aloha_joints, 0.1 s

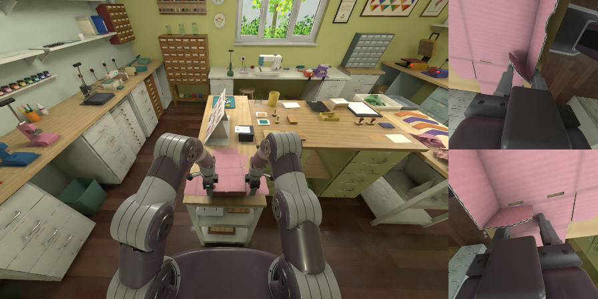R joints -4 56 -4 103 0 24 -85, 482 -156 15, 0 0 -100, 100 -2 0, 60. L joints -16 33 26 91 0 31 -74, 451 77 57, -1 0 -100, -100 -1 1, 40. Torso joints 770. Base. Camera 23 0 769, 72 0 -70, 0 -100 0
[-0.279, 0.581, 0.451, 1.581, 0.002, 0.536, -1.286, 0.43, -0.077, 0.979, -0.066, 1.803, 0.006, 0.424, -1.483, 0.64, 0.770, 0.000, 0.000, 0.000]

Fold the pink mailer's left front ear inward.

[-0.225, 0.575, 0.455, 1.588, 0.001, 0.533, -1.340, 0.43, -0.076, 0.924, -0.073, 1.830, 0.006, 0.458, -1.470, 0.64, 0.770, 0.000, 0.000, 0.000]
